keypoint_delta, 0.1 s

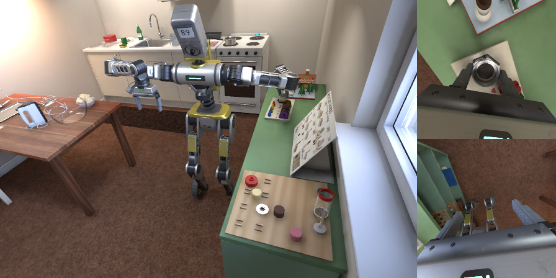R -354 525 1031, 0 100 0, -94 0 33, 110. L 468 763 1509, 22 97 13, 53 -1 -85, 58. Base. Camera 831, -6 59 81, 100 10 0

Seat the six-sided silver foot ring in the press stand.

R500500500 L501508498498500507506499497 B500500500
